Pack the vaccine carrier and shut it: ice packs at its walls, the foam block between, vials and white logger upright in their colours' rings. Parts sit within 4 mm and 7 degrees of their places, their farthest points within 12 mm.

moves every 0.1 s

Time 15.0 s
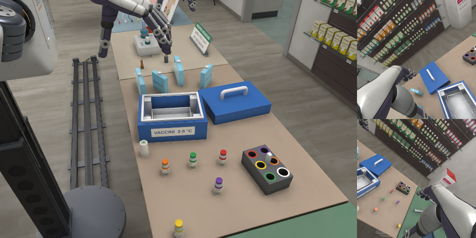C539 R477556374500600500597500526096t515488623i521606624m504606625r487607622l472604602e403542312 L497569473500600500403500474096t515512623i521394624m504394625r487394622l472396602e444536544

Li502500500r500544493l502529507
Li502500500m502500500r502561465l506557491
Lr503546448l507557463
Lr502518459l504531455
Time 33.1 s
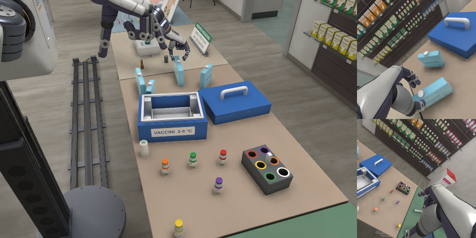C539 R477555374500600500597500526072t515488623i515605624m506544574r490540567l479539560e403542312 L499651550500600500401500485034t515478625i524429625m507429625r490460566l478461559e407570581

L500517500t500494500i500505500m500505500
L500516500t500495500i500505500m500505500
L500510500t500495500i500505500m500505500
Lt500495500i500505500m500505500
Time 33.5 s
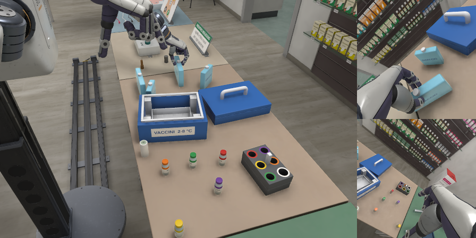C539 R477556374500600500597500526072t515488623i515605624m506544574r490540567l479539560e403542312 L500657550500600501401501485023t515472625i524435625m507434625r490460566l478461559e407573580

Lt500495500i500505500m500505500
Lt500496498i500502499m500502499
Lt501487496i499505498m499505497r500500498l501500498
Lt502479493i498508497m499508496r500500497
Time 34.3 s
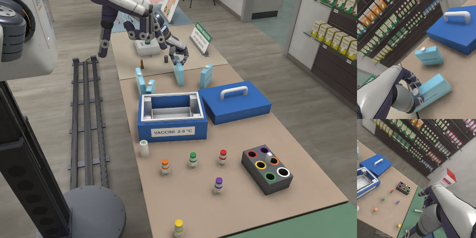C539 R477555374500600500597500526072t515488623i515605624m506544574r490540567l479539560e403542312 L499657550500600501401500485019t515470624i523436625m506436625r490460561l479461555e407573580

L500484498r500500497l500500498
L499470489500507500500l500500498
L497457476500515500500r500499497l500500498e498475505
L496449461500525500500
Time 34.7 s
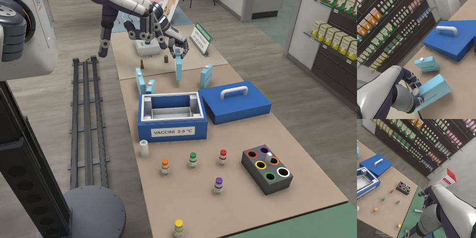C539 R477555375500600500597500526072t515488623i515605624m506544574r490540567l479539560e403542312 L499643544501600501400501500019t515470624i524436625m506436625r490460558l479460553e406567582

L494448448500533501500
L494458440500538501500r500499499l500499499
L494469437499540500500
L494483437499540500500
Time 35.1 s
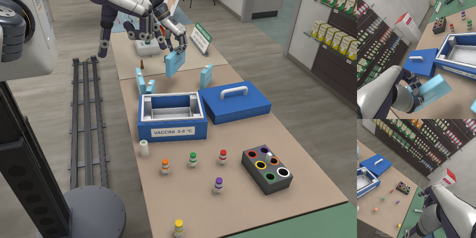C539 R477555374500600500597500526072t515488623i515605624m506544574r490540567l479539560e403542312 L496627519501600500414500551019t515470624i524436625m506436625r490459557l478459552e410558581

L494494437499540500500r499499499l500499499
L493500436500541501500e534506479
L493500437500540500500e538509473
L494500440500538500500e537513470
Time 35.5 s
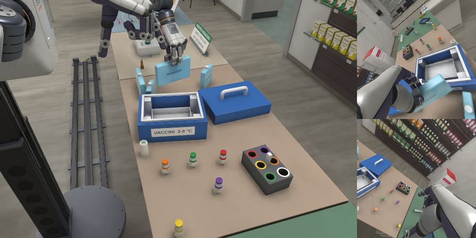C539 R477556375500600500597500526072t515488623i515605624m506544574r490540567l479539560e403542312 L493626493500600501457500590019t515470624i524436625m506436625r490458556l478458551e424560572

L494500443499536500500e536514467
L495501456499528500500
L496503472500519500500
L498504487500510500500
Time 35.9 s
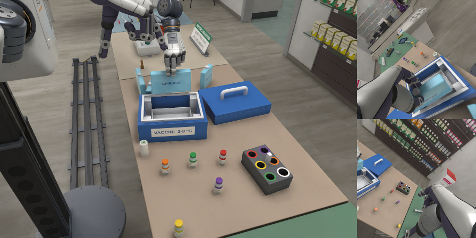C539 R477556374500600500597500526072t515488623i515605624m506544574r490540567l479539560e404543312 L491627477500600500492500600019t515470624i524436625m506436625r490458556l478458551e436565560

L499502496
hold
hold
hold
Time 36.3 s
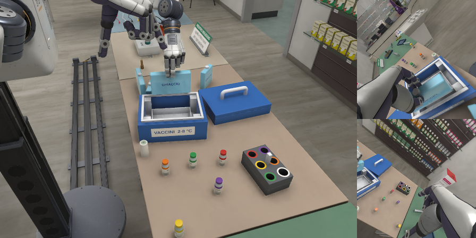C539 R477555375500600500597500526072t515488623i515605624m506544574r490540567l479539560e404543312 L491627477500600500493500600019t515470624i524436625m506436625r490458556l478458551e437566559

L499502501499500500500
L497505502498500501500
L497510502
L499515501
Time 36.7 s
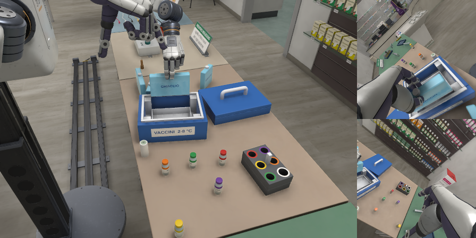C539 R477555374500600500597500526072t515488623i515605624m506544574r490540567l479539560e404543312 L490631477499600498493502600019t515470624i524436625m506436625r490458556l478458551e436568560

L500523500
L500529500
L500532501e499516496
L500532501e500514495
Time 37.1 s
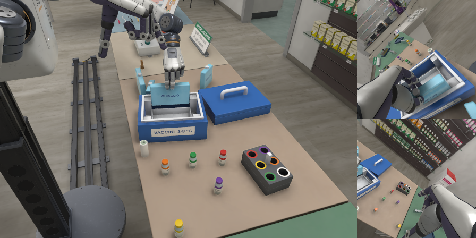C539 R477555374500600500597500526072t515488623i515605624m506544574r490540567l479539560e404543312 L490643477499600498493502600019t515470624i524436625m506436625r490458556l478458551e436574558

L500528500e500513495
L499522500e499513496
L500514500e500508497
L500508500
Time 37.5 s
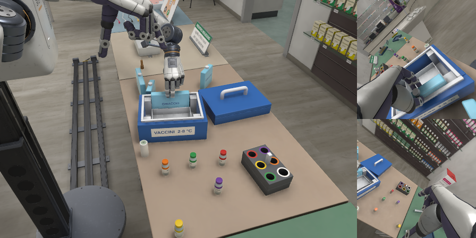C539 R477556374500600500597500526072t515488623i515605624m506544574r490540567l479539560e403542312 L490651477499600498493502600019t515470624i524436625m506436625r490458556l478458551e436579556

L500504500
hold
hold
L500500500
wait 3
Lt501480493r500499500
hold
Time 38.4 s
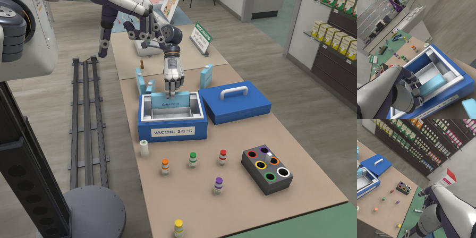C539 R477556374500600500597500526072t515488623i515605624m506544574r490540567l479539560e404543312 L490652477499600498493502600019t515470624i524436625m506436625r490458556l478458551e436579556

hold
hold
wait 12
Lt501486496i499508498m500507498
L500499500t500496499i500502499m500502499
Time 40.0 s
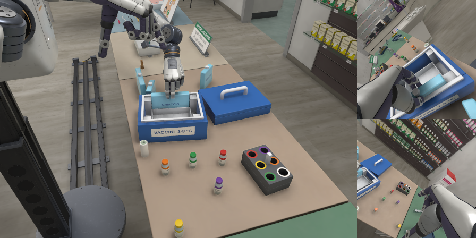C539 R477555374500600500597500526072t515488623i515605624m506544574r490540567l479539560e404543312 L490652477499600498493502600019t514470624i524436626m506436625r490457556l478458551e436579556

L500498500t500501500i500499500m500499500
L500496500t500503500i500497500m500497500
L500491500t500505500i500495500m500495500
L500485501500501500500t500510500i500490500m500490500r500502504l500501501
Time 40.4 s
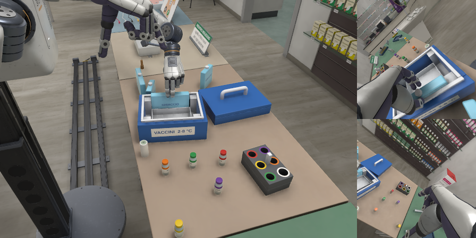C539 R477555374500600500597500526072t515488623i515605624m506544574r490540567l479539560e404543312 L490649477499600498493502600029t514475624i524432625m506431625r490457556l478458551e436578556

L497479504500504500500t501508500i500492500m500493500r500501504l501502505
L492476509500509500500i500496500r500501507l500501504
L483482520500519500500r500501505l500501503e493491511
L475492531500528500500r500501505l501502503e491494512
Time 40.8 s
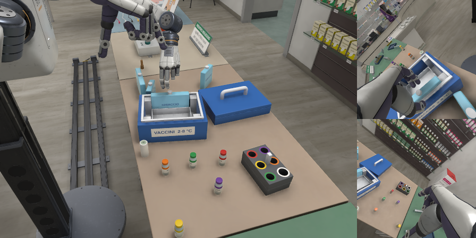C539 R477556374500600500597500526072t515488623i515605624m506544574r490540567l479539560e403543312 L485641483499600499512502599041t515481624i524426625m506425625r490459564l478460556e434575560

L469498539500535500500r500500502l501501503
L466500543501539500500r500500502
L464501544501542500500l500500501
L464501544501542500500l500500501e490493511
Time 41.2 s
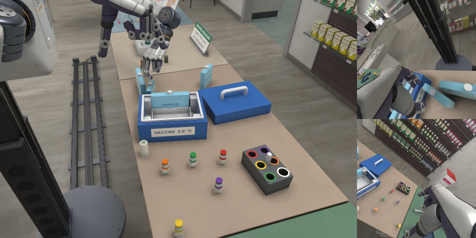C539 R477555375500600500597500526072t515488623i515605624m506544574r490540567l479539560e403543312 L471641501500600499563500577041t515481624i524426625m506425625r490460566l479462558e429574565

L464501544501542500500l500500501e489491512
L465503544501540501500e489493511
L470511537501534501500e489499509
L477519528501526501500e493502505
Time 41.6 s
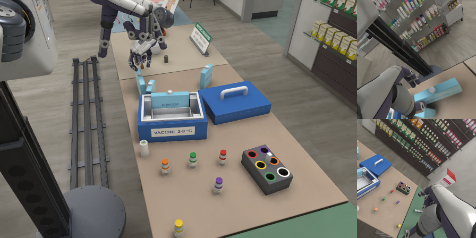C539 R477555374500600500597500526072t515488623i515605624m506544574r490540567l479539560e403542312 L458643518500600500594500535041t515481624i524426625m506425625r490460566l478461559e424571570

L486522516501515500500
L494518507500507500500
L499511502
hold
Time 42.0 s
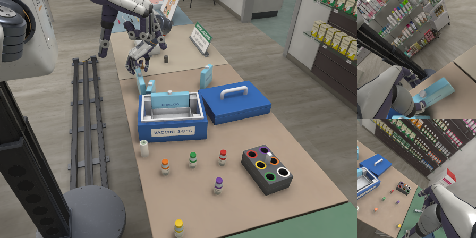C539 R477556374500600500597500526072t515488623i515605624m506544574r490540567l479539560e403543312 L456650521500600500597500525041t515481624i524426625m506425625r490460566l478461559e423574571

hold
hold
L499507501t500495500i500505500m500505500
L500514502501501501500
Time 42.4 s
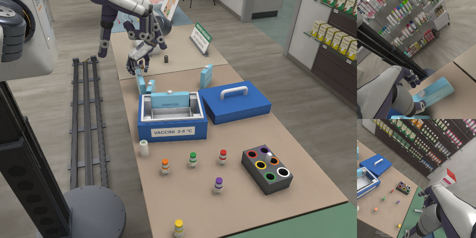C539 R477555374500600500597500526072t515488623i515605624m506544574r490540567l479539560e403542312 L455651521500600500597500525036t515479624i524428626m506428625r490460566l478461559e423574571

L500517501t500495500i500505500m500505500
L501515500t500496500i500505500m500505500
L500509500t500496500i500505500m500505500
Lt500496500i500506500m500505500
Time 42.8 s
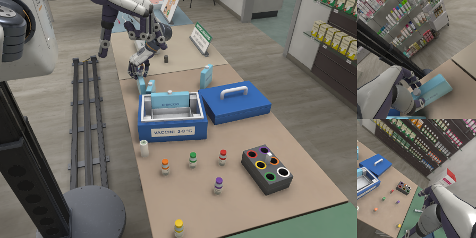C539 R477556374500600500597500526072t515488623i515605624m506544574r490540567l479539560e403543312 L456656521499600501597501525025t515474624i524435626m506434625r490460566l478461559e424577569

Lt500496500i500506500m500505500
L500500500t500496500i500506500m500505500
Lt500496499i500502499m500502499
Lt501487497i499505498m500504498r500500498l501499499
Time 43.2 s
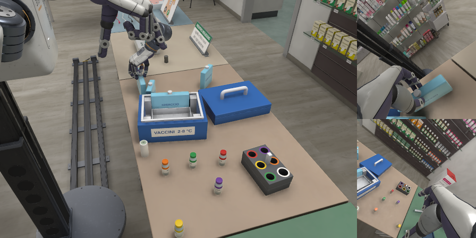C539 R477556374500600500597500526072t515488623i515605624m506544574r490540567l479539560e403542312 L455656521499600501597500525021t515473625i524438626m506437626r490460566l478461559e424577569

Lt501479494i498508497m500507496r500500497l501499497
Lt502478493i498511497m500509496r500500497
Lt502478493i498512496m500511496r500500497l501500498
L500494500r500500497l500500498
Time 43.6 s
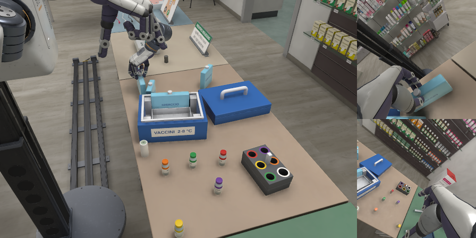C539 R477555374500600500597500526072t515488623i515605624m506544574r490540567l479539560e403543312 L455656521499600501597500525019t515471624i524438626m507437625r490460562l479461556e424577569

L500486500r500500497l500500498
L500472500r500500497l500500498
L500460500m499511495r500499497l500499498e496480508
L500452500500499500500e497475508
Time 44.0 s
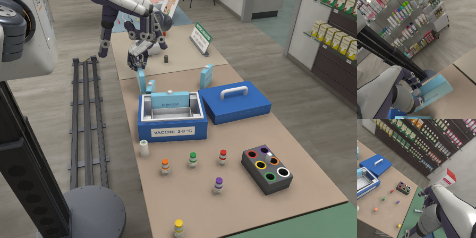C539 R477555375500600500597500526072t515488623i515605624m506544574r490540567l479539560e403542312 L456643521500600501597500525019t515471624i524438625m507438625r490459559l479460553e422572571

L501450498e497476507
L505452489500495500500r500499498l500499498e500480503
L511455479500489500500e508483496
L517467465500482501500e516489489
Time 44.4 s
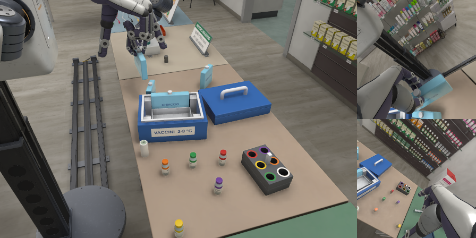C539 R477555375500600500597500526072t515488623i515605624m506544574r490540567l479539560e403542312 L458624515500600501594500535019t515471624i524438625m506438625r490458557l478459551e423563572

L523481454500476501500r500499499e519496485
L526492448500472500500e522501481
L527497447500471500500e521504480
L527500447499471500500e521503479
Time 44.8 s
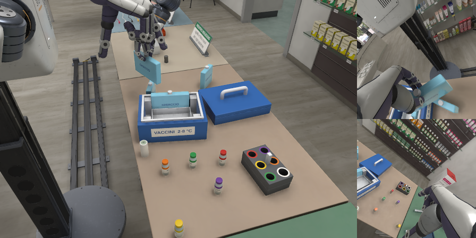C539 R477556374500600500597500526072t515488623i515605624m506544574r490540567l479539560e403543312 L469620494499600501573500569019t515471624i524438625m506438625r490457556l478459551e432563564

L527500446499471499500
L527502447500471499500
L527502446500471499500
L527506446499472499500e518499475
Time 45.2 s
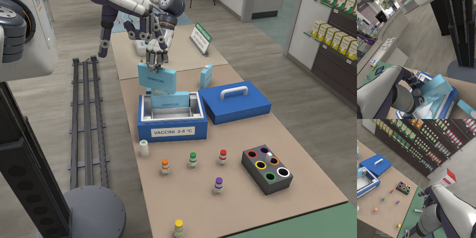C539 R477555374500600500597500526072t515488623i515605624m506544574r490540567l479539560e404543312 L480621471499600501539500592019t515471624i524438625m506438625r490457556l478459551e440564555

L527509446499471499500
L526512449500472499500
L524514452500474499500
L519512463499480498500e513498475
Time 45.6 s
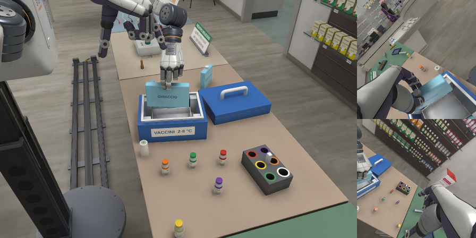C539 R477556374500600500597500526072t515488623i515605624m506544574r490540567l479539560e403542312 L490626450498600500502500600019t515471624i524438625m506438625r490457556l478459551e448564542

L513508476499487499500e508497483
L506504489500493499500
L502502497
L500500500
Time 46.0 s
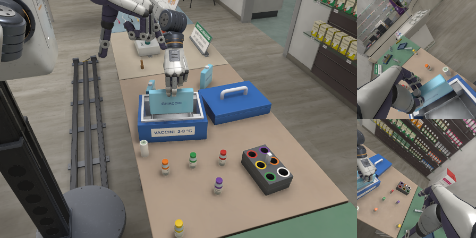C539 R477556374500600500597500526072t515488623i515605624m506544574r490540567l479539560e403542312 L492627446499600500493500600019t515471624i524438625m506438625r490457556l478459551e450563537

hold
hold
L501502501500501499500
L501506502
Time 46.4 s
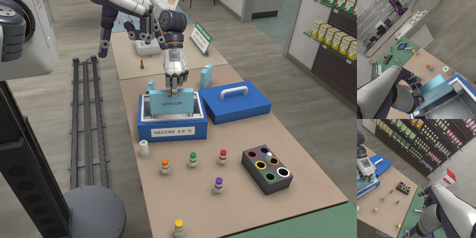C539 R477556374500600500597500526072t515488623i515605624m506544574r490540567l479539560e403542312 L493628446500600500494500600019t515471624i524438625m506438625r490457556l478459551e450563537

L500511502
L500515501
L500523499
L500529498
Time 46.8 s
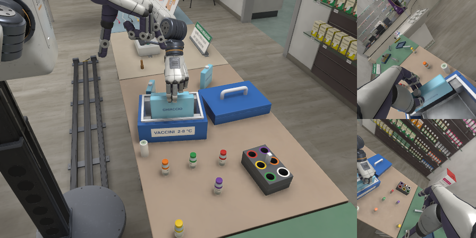C539 R477555374500600500597500526072t515488623i515605624m506544574r490540567l479539560e403542312 L493636446500600500494500600019t515471624i524438625m506438625r490457556l478459551e450567536

L499532499e501515493
L500531500e500514494
L500526500
L500521500
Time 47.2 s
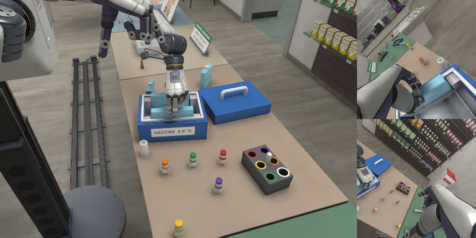C539 R477555374500600500597500526072t515488623i515605624m506544574r490540567l479539560e403542312 L493648446500600500494500600019t515471624i524438625m506438625r490457556l478459551e450574534

L500514500
L499509500
hold
L500501500
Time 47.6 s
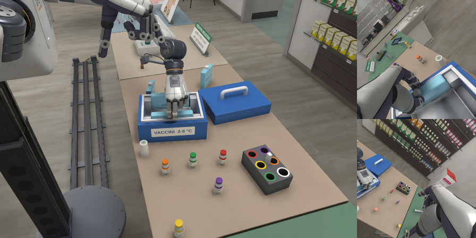C539 R477556374500600500597500526072t515488623i515605624m506544574r490540567l479539560e403542312 L492652446500600500494500600019t515471624i524438625m506438625r490457556l478459551e449577533

hold
hold
hold
hold
hold
hold
hold
Lt503478493
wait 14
L500499500t502482495i499509498m499508497
Lt501493498i500503499m500503499
L500498500t500501500i500499500m500499500
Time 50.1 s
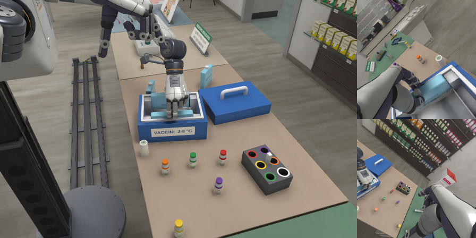C539 R477556374500600500597500526072t515488623i515605624m506544574r490540567l479539560e403542312 L492651446500600500494500600020t516472625i524437626m506437626r490457556l478459551e449577533

L500496500t500503500i500497500m500497500
L500490500t500504500i499495500m500495500
L501484501t500510499i500489499m500489499r500502503l501502502
L503478506501498500500t499507500r500502506l501502505
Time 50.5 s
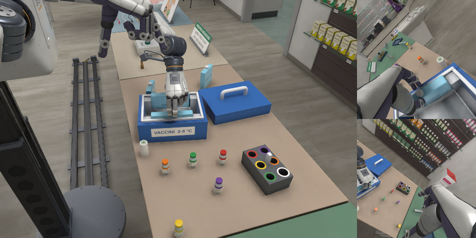C539 R477555374500600500597500526072t515488623i515605624m506544574r490540567l479539560e403542312 L493648446500600500494500600032t516477624i523431626m506431625r490458557l478459551e449575534

L505476513501495500500i500494500m500494500r500502506l500501504
L511483527500491500500r500500502l500501503e494484521
L517494540500488500500r500500502l500500502e490490525
L521499549500485500500t500499500r500500502e487495527
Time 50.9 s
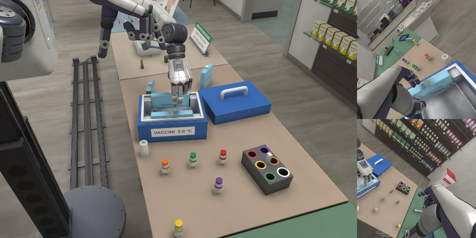C539 R477556374500600500597500526072t515488623i515605624m506544574r490540567l479539560e403542312 L497641456500600501482499598042t515482625i524425626m506425625r490460562l478461556e447569542

L523500553500483500500l500500502e485496528
L524500554500483500500r500500502e485495526
L524500556500482500500r500500502l500500502e485496524
L524500555500482500500e484497522
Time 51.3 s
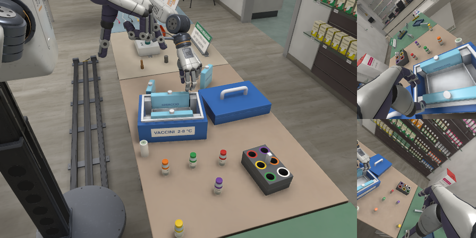C539 R477556374500600500597500526072t515488623i515605624m506544574r490540567l479539560e404543312 L507641479500600500458500591041t515481625i524425626m506425625r490460565l478461558e441567553

L523501554500483500500e487499517
L524501555500483500500e489499514
L524500555500483500500e490499512
L524500555500483500500e493500509
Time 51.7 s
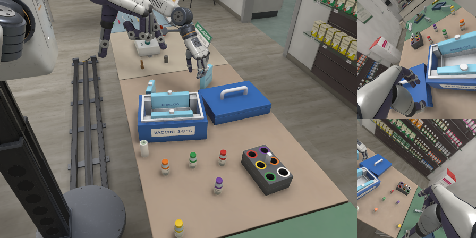C539 R477555374500600500597500526072t515488623i515605624m506544574r490540567l479539560e403542312 L517641502500600500437500578041t515481625i524425626m506425625r490460566l478461559e436567559

L524499555500482500500
L524500554500482500500
L523502553501483500500
L520510547501485500500
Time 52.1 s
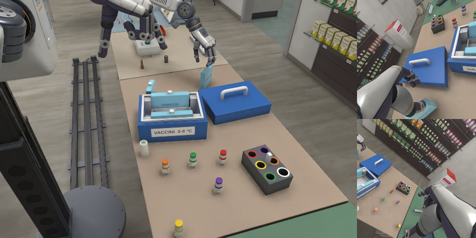C539 R477555374500600500597500526072t515488623i515605624m506544574r490540567l479539560e404543312 L527641525499600500419500559041t515481625i524425626m506425625r490460566l478461559e434568561

L516518536500489499500
L509522522500493499500
L505519510
L502511503501499500500
